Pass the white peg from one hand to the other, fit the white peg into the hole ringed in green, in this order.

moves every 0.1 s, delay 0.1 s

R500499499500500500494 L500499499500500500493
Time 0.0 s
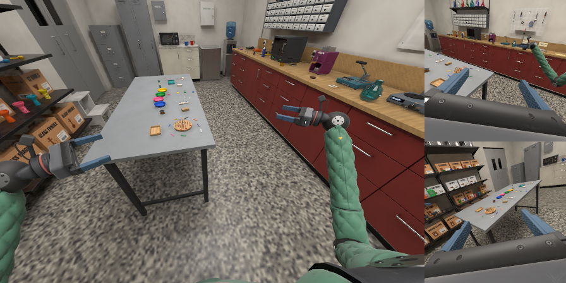C540 R580584406417507556556504583110e628663282 L406582340577507564563513423110e355661211

R495500500500501500500 L502500503501501501500
R486504503499502499487 L505501511503502502487
R474509507497504498500 L508503520504504504500
R465514510496506497494 L510504527505505505493
R458516511495508496500e486506507 L513505533507506507500
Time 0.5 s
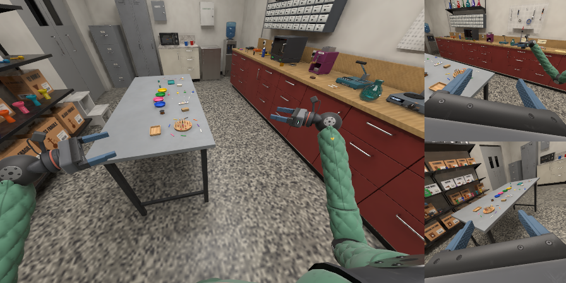C540 R571588410421511560561506579091e627664282 L410583348580508560558520421090e354661220

R453518512495510495493e481508511 L515506537508506508493
R450519513494511495500e476508515 L516506540509507508500
R450520513494510495494e472509517 L516506541509507508494
R451519513494510496500 L517506541509507508500
R451519513494510496493 L517506541509507508493e511497551
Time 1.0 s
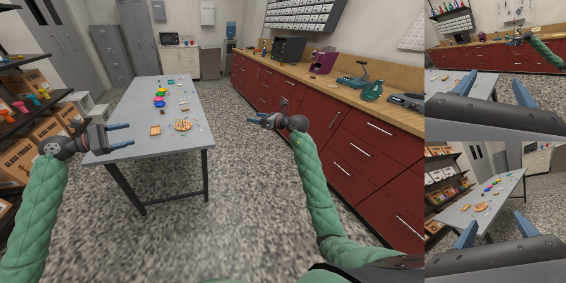C541 R545599417434524571574508567078e614668289 L418587369585511551543539419077e355659244

R451519513494510495500 L518506542509507509500e512496551
R450519513494510495494 L518506543509507509494e513493551
R452519513494510495500 L517507541508507509500
R450520513494510495493 L518507542509507508493
R452519513494510495500 L517506542509507508500
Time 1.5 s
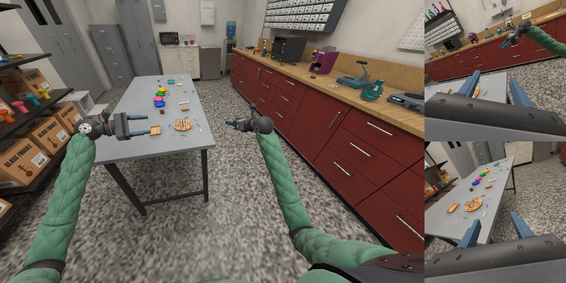C541 R520610424450537578586507551058e591673298 L427592391590517541525557422057e362656268

R452519513494510495494 L518506542509507509493
R460513510495508496500e482492523 L514504533507506508500
R474507506497505498500e534475531 L510502520504503505500
R486503503498503499500e569459539 L507500512503502503500
R491504501498502499500e574448542 L507500509503502502500
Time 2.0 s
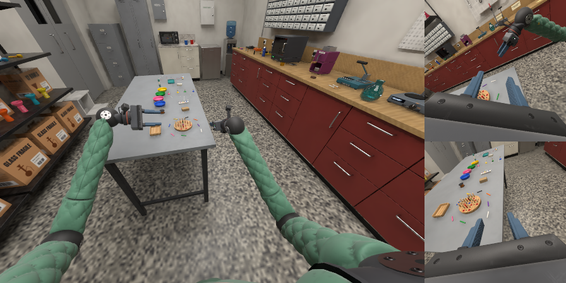C541 R501616428463546581592505539052e593665311 L434594406591522534511567427050e367650283

R490504502498502499500e566441544 L505500510502502502500
R490505503498502499500e554439542 L504500511502501502500
R489504503498502499500e541440540 L504500511502501502500
R489505503498502499493e531440538 L505501510503502502494
R488507504497502499500e521441538 L505501511503502503500
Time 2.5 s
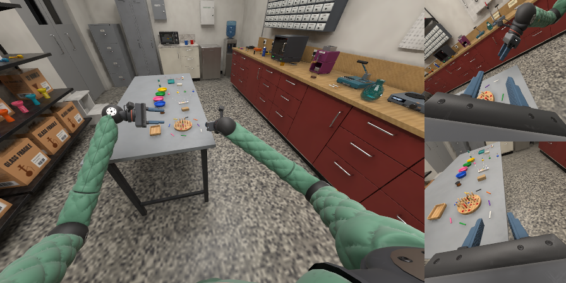C541 R494619430468548581594504535048e617636331 L436595412592524532506571430050e369648289

R486508505497503498500e509445537 L506501514503502503500
R484508506497504498500e495456534 L507501516503503504500
R482509507497504498500e487469528 L507501516504503504500
R481511508497504498494e480479524 L507502517504503504493
R479518514496505497500e472485524 L509503522505504504500
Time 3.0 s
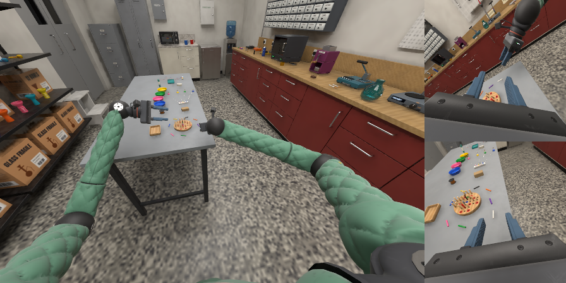C541 R486625434476553581596502528039e616615347 L439597420591528529498575434037e372644296

R479525519495507497493e466490523 L511502526506504505494
R486525520496506498500e471495516 L511504523505504505500
R494520516498503499494e481498509 L508502518504503504493
R499512511499501499500e489499505 L506500512503502503500
R500508506e492500504 L505500508502501502500
